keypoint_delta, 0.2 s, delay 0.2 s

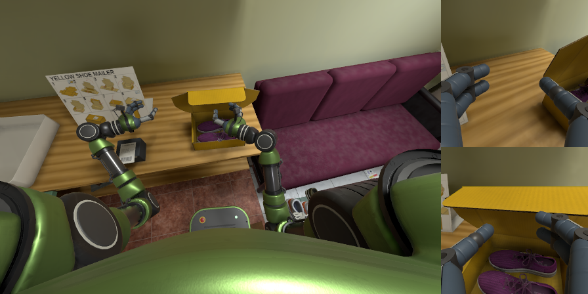R 17 505 435, -36 21 91, 93 0 37, 53, tips 0 -35 145, 12 34 146, -12 36 147. L -339 541 479, 39 21 90, 92 0 -40, 64, tips 0 41 146, 12 -39 146, -12 -40 147. Base. Camera 775, 1 89 45, 100 -1 0

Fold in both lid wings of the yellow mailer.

R509499495504497503496498499t500501500i500500500m500500499 L509495495495500503503498499t500500500i500500500m500500500 B476469500
